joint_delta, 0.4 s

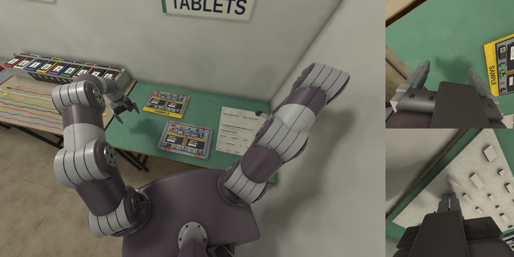R joints 51 38 12 109 1 21 95, 293 -477 17, 0 0 -100, -55 84 0, 9. L joints 6 37 25 67 0 51 23, 546 242 87, 1 0 -100, 50 -87 1, 94. Torso joints 678. Base. Camera 10 -15 719, 51 -11 -85, -21 -98 0

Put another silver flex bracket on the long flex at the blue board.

R488456489522499533508497 B500500500
